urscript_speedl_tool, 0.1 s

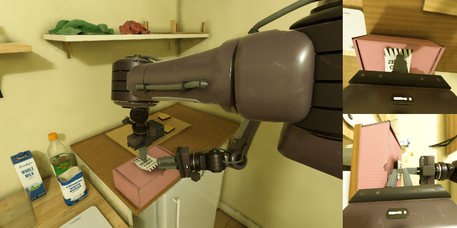R -39 467 565, -96 21 19, -20 -98 4, 16. L -115 480 617, 0 100 0, 66 0 75, 0. Base. Camera 1472, 0 41 91, 100 0 0

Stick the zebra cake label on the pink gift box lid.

speedl(in_tool([0.003, -0.015, -0.117, 0.00, 0.00, 0.00]), a=5) # right
rq_move(217) # right
speedl(in_tool([0.000, 0.000, 0.000, 0.00, 0.00, 0.00]), a=5) # left
rq_move(255) # left
set_base([0.000, 0.000, 0.00])
